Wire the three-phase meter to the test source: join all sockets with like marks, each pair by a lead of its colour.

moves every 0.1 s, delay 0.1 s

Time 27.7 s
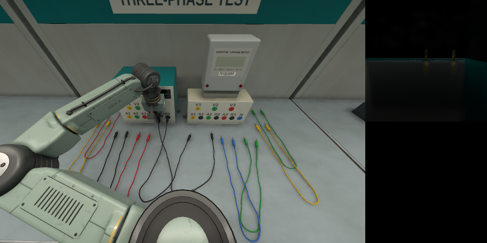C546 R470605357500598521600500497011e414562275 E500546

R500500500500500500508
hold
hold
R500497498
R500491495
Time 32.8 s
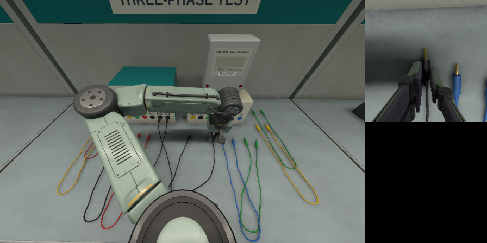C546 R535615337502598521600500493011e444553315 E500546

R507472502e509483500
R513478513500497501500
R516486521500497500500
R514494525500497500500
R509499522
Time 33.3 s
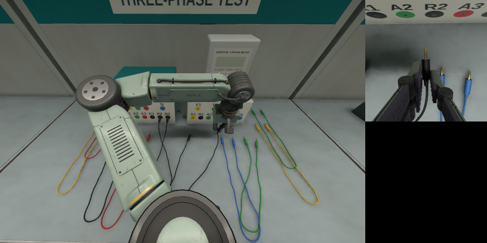C546 R540605340501598521600500496011e450547317 E500546

R505502517
R501503510
R500502504
R500501501
hold
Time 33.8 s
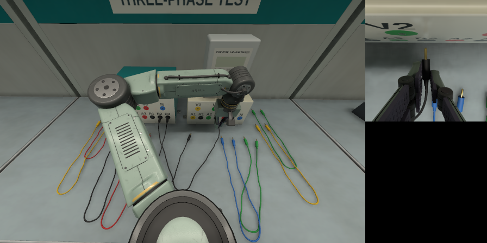C546 R542605348501598521600500497011e453548319 E500546

hold
R500500503500502500500
R500499506501503500500
R500500507
R500500507
R500500509
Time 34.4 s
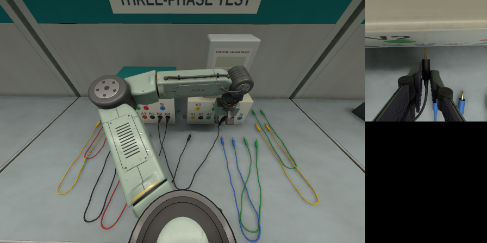C546 R542605350501598522600500495011e453549319 E500546

R500500510
R500500510
R501500511e502498501
R501500512
R501500512
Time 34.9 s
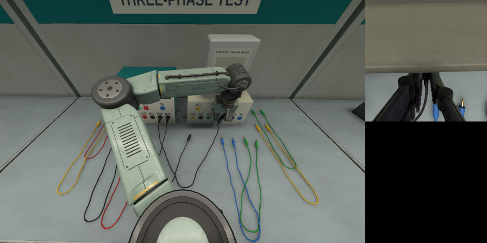C546 R543605354501598521600500495011e454549321 E500546

hold
hold
R500500504
R500500500
R500500499
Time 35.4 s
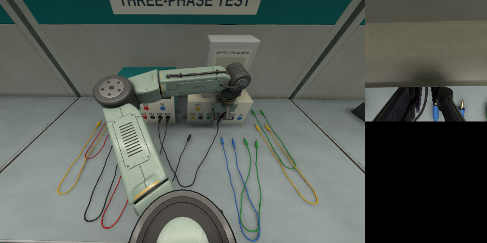C546 R543605355501598520600500495011e455549321 E500546

hold
hold
R500500500500500500510
R500500500500500500508
hold
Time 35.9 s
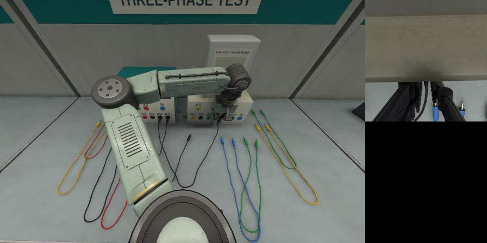C546 R543605355501598521600500495011e454549320 E500546

hold
R500497498
R500491496
R501485490
R502481481500501500500
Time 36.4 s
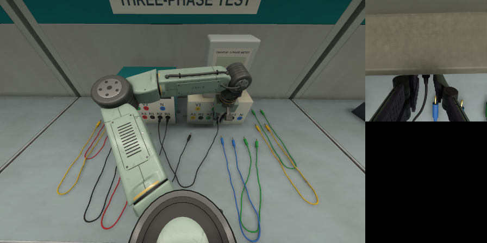C546 R543604354501598522600500495021e454549320 E500546

R504484471500502500500
R506491463499503500500e500501500
R507498462499503500500e501508504
R506501465499503500500e503507504
R504500474
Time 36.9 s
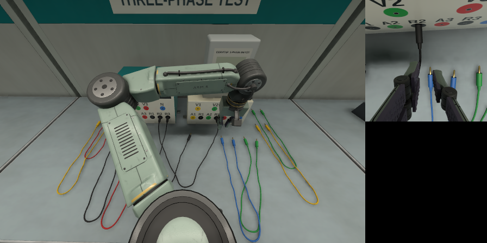C546 R545597339502598521600500491019e454547319 E500546

R503500482499502500500
R502500490
hold
R501500499500500500500
hold
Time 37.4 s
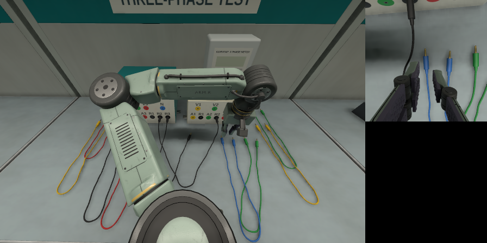C546 R546597330503598521599500489019e455547320 E500546

hold
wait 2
R500500501
hold
R500500501
hold
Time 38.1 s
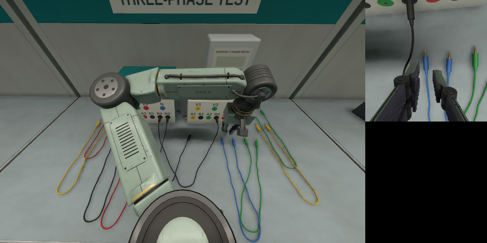C546 R546597331503598521599500489019e455547320 E500546

hold
R500505500500499500500
R500511500
R500520500500498500500
R500526500500497500500
R500527500500496500500
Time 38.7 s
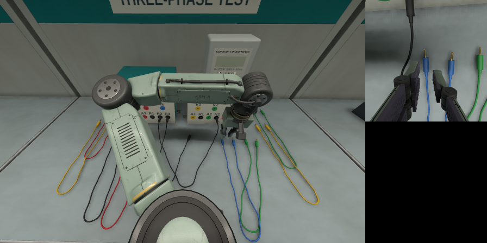C546 R546603331502598521600500491019e455549321 E500546

R500525499500497500500e502506503
R500522499500498500500
R500518500
R500514500
R500509500
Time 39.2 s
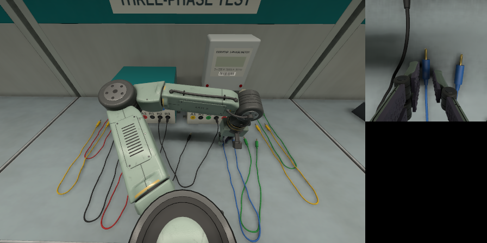C546 R546615330501598521600500495019e455553322 E500546

hold
hold
R500504500500500500481
hold
hold
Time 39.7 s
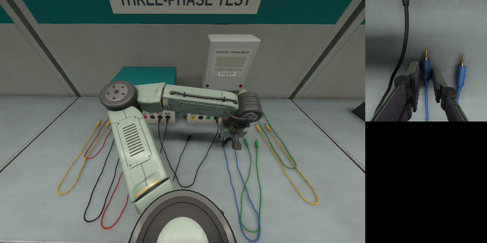C546 R546616331501598521600500495017e456554323 E500546

hold
hold
hold
hold
hold
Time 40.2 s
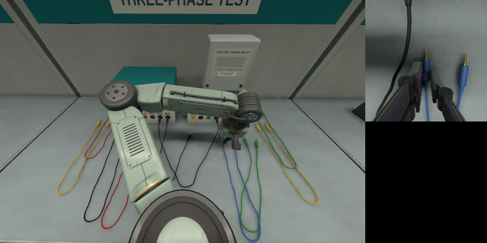C546 R546616331500598521600501495011e456554323 E500546

R503499499
R503493498
R499482496
R496471494
R488466495e489485488
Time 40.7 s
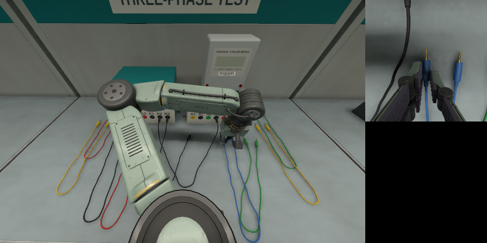C546 R546611329501598521600500495011e455553322 E500546

R476468499e477489481
R462474505e465498474
R454482509e460507470
R449487512499499501500
R448488513
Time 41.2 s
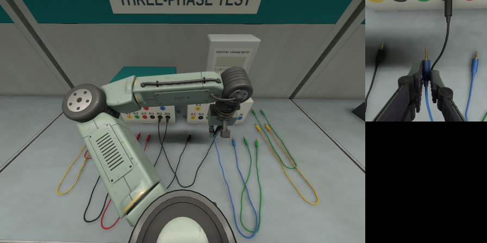C546 R527597332502598521600499495011e437552308 E500546

R450488513
R449488513e469502460
R449488513500499501500e471494455
R448488513e476498458
R450489513e480498460
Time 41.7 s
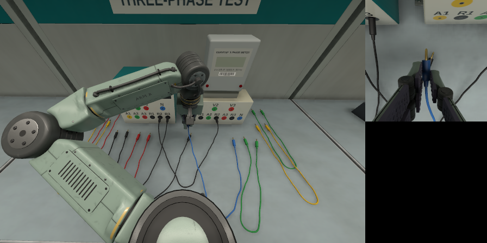C546 R503591338501598521600500496011e424554292 E500546

R449488514500499500500e484494460
R454489512e488498469
R459492512e491504478
R469498513
R479506515
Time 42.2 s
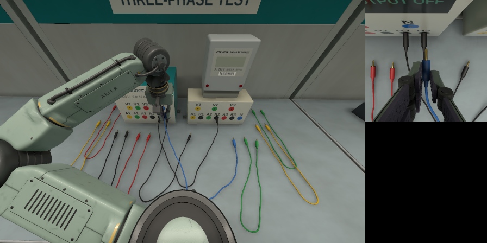C546 R478586345501598521600499497011e415555274 E500546

R490510514
R497510511
R500507507
hold
hold
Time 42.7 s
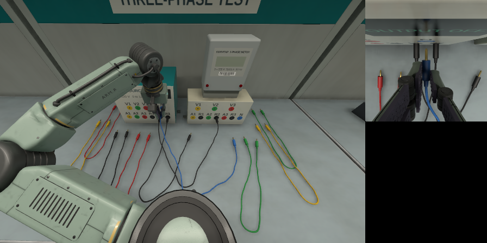C546 R475590350501598521600500497011e415558275 E500546

hold
R500500503
R500499506
R500499507
R500500507
R500500508
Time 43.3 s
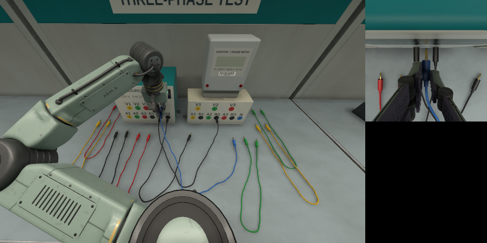C546 R475590352501598521600500497011e416558277 E500546

R500500510
R501500511
R501500512
R500500511
R500500513e502498504
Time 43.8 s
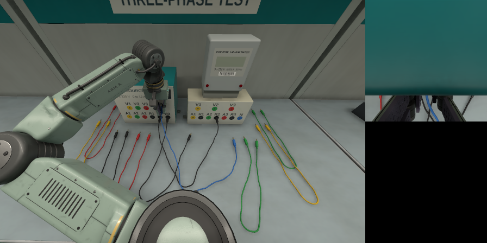C546 R475590356501598519600500497011e417557282 E500546

hold
hold
R500500503
R500500500
R500500499
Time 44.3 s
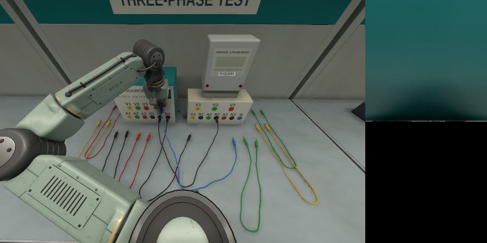C546 R475590357501598519600500497011e418557282 E500546

hold
R501500500501500500500
hold
R500499500500500500510
R500499500500500500508
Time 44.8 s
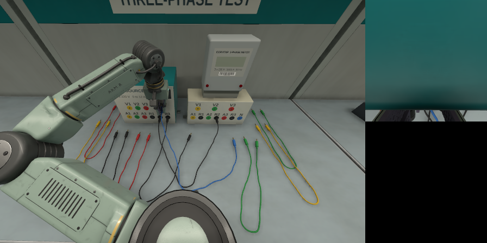C546 R475590357500598521600500497011e417557280 E500546

hold
hold
R500499499
R500494497
R501488494
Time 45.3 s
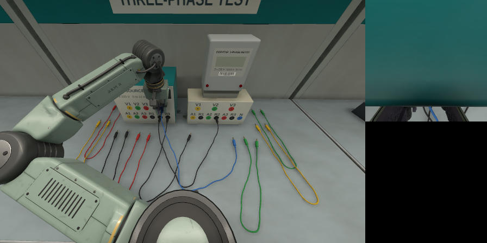C546 R475590357500598521600500497019e417557280 E500546

R506484491
R514485489500501500500
R527493488e506488506
R538503487500502500500e508489511
R546508486500503500500e511491518
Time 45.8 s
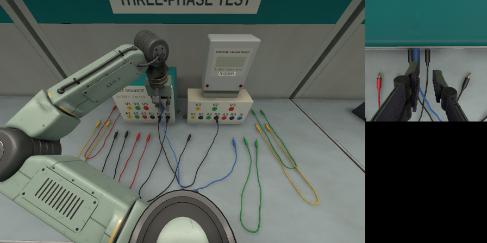C546 R483584351501598521600500496019e419552282 E500546

R550509485499503500500e514491523
R552509484499503500500e518490527
R554510484500503500500e521489529
R553509485500503499500e523488529
R553509484500503499500e527487530
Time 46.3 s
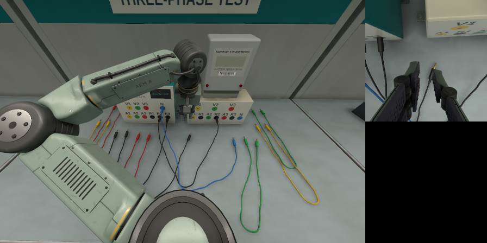C546 R507588344501598521600501492019e427547293 E500546

R553509484500503499500e531490532
R552509485e534503539
R552509485500503499500e538505539
R553510485500503499500e542501536
R548509486500503500500e543507535
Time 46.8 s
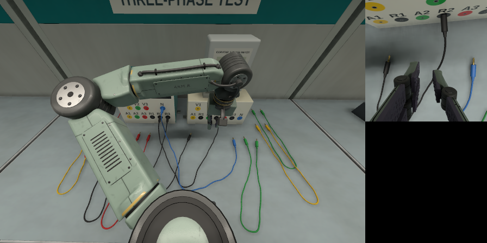C546 R534593336502598521599500487019e444544311 E500546

R545507487e541509531
R538507489500502499500e536504522
R529505491500502499500e527497512
R520503494
R513502496
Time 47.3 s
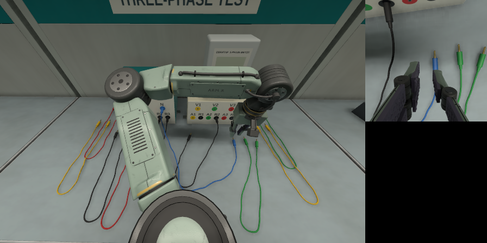C546 R556597329503598521599501483019e464545324 E500546

R507501498
hold
hold
hold
R500505500
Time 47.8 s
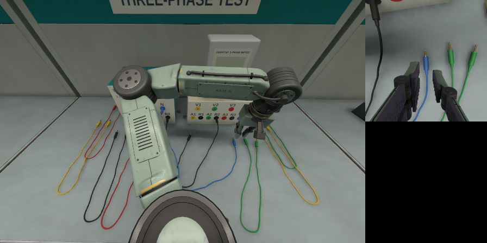C546 R559598328504598521598500483019e468545325 E500546

R500511500
R500520500
R500525500500499500500
R500527499
R500525499e500508503
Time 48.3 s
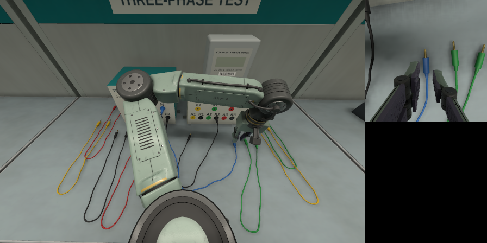C546 R560608328503598520599500483019e468550327 E500546

R500521500
R499518500
R500514500
R500510500
hold
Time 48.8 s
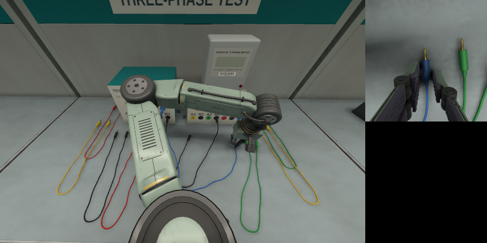C546 R560616328503598521599500483019e468552328 E500546

hold
R500503500500500500481
hold
hold
hold
hold
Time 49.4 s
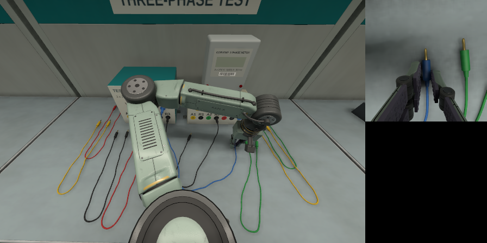C546 R559616328503598521599501483012e469553328 E500546

hold
hold
hold
R501500499
R501494497
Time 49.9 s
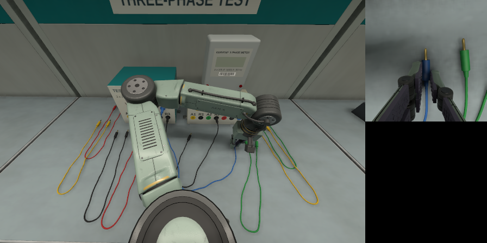C546 R559616328503598521599501483011e468553328 E500546

R501485497
R503475498500499500500
R510475508500497500500e510486499
R519481521500494500500e518488502
R523487530500493500500e524493505
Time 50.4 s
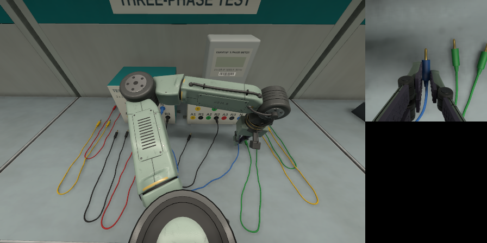C546 R561608328503598521599500485011e470549328 E500546

R524491533500492500500e525497506
R519495531501494500500e520499505
R513500527501496500500e514502504
R508503522501498499500e507503503
R503504516
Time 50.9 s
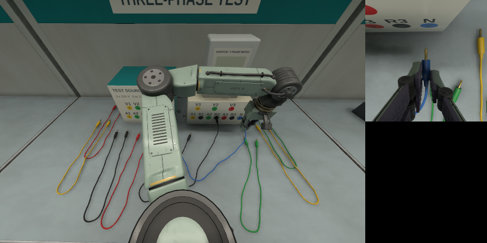C546 R571604343500598520600501496011e481547330 E500546

R501502509
hold
hold
hold
R499501503
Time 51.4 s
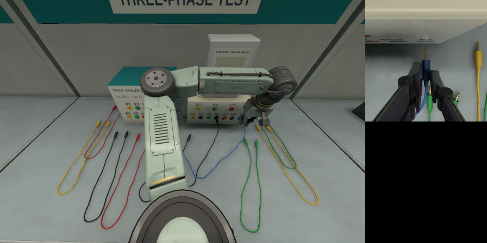C546 R573605347501598521600500497011e482548331 E500546

R499501505500501500500
R500501507
R500500507
R500500508
R500500510
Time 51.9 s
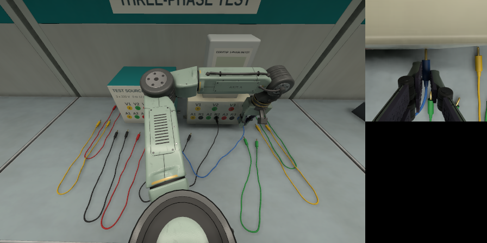C546 R572605351501598521600500496011e482549331 E500546

R501500511
R500500511501500500500
R500500511
R500501513
hold
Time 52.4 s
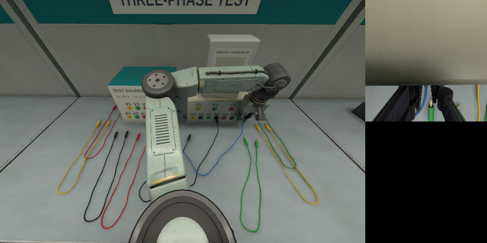C546 R573605354501598520600500496011e482550332 E500546

hold
R500501504
R500501499
hold
R500500499
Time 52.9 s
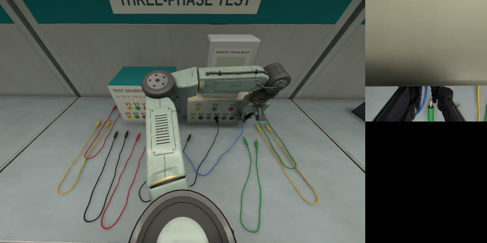C546 R573605354501598521600500496011e482550331 E500546

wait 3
R500500499500500500510
R500500499500500500508
hold
hold
R500499500
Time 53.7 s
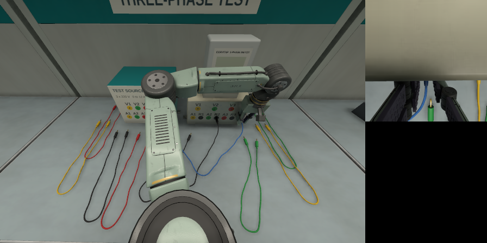C546 R573605354501598521600500496019e482550331 E500546

R500493498e501493498
R499487495e499490496
R493483491500501500500
R484483489500502500500
R469487489500504500500
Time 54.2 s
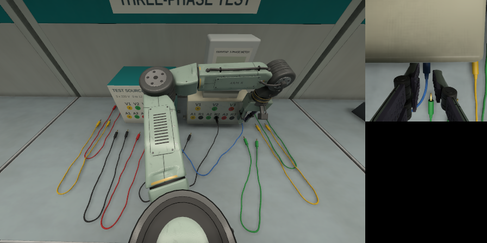C546 R572601352501598522600500495019e481547330 E500546

R458495489499506500500e457501487
R450500489499508501500e449505483
R447501488499509501500e447509479
R446501487499509500500e446511474
R445500487499508500500
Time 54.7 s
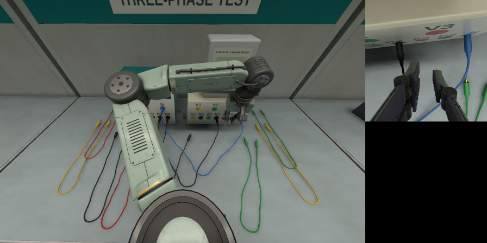C546 R550598346504598521599500484019e459548323 E500546

R444500487500508501500
R446500488499509501500
R449500489499508501500e456518462
R453500490499507501500e462516462
R459501491499506501500
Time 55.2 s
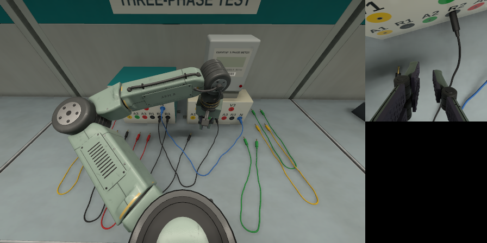C546 R522598340507598520595500469019e433557305 E500546

R468501492499505501500
R478500495500504500500
R486500497
R493500499500501501500
hold
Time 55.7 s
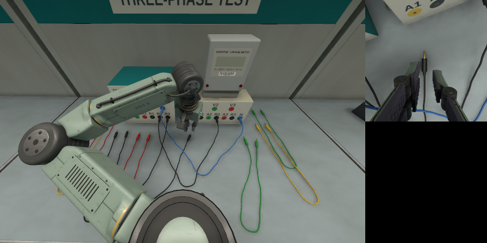C546 R507597336509598520592499462019e421564292 E500546

hold
hold
R500505500
R500512499
R500520499
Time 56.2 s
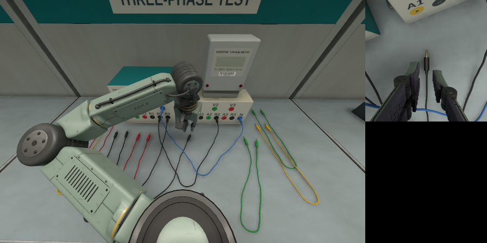C546 R506598336508598520592501461019e421564292 E500546

R500525499499499499500e496511496
R500527499e496513496
R499525499
R499522499
R500517500
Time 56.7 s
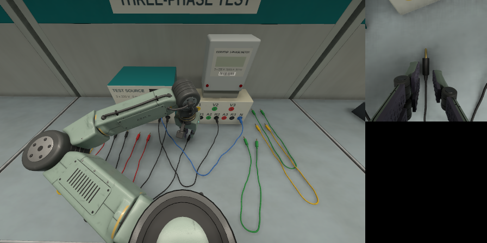C546 R506610336508598519593499462019e420571291 E500546

R500513500
R500510500
hold
R500504500500500500481
hold
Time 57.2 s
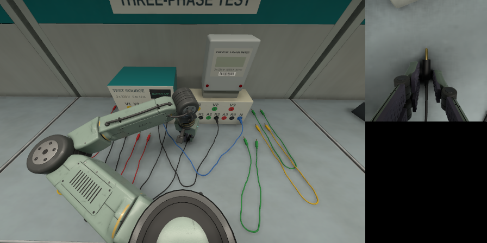C546 R506616336508598519593500462019e419574290 E500546

hold
hold
hold
hold
hold
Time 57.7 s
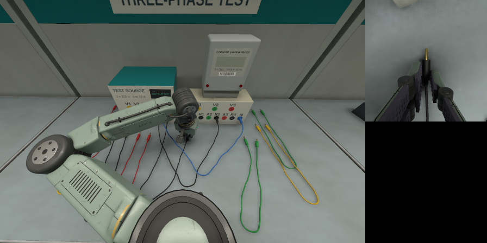C546 R505616336507598520593501462011e419574290 E500546

R503503498
R503502498
R502496498
R501487496
R501474494
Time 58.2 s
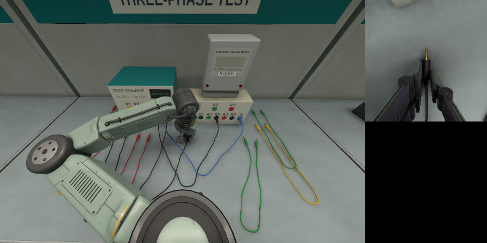C546 R506616336508598519593500462011e419574290 E500546

R506466494e505477505
R520469498500497500500e515469518
R535477503500493501500
R547486507500491500500
R553492509500490500500
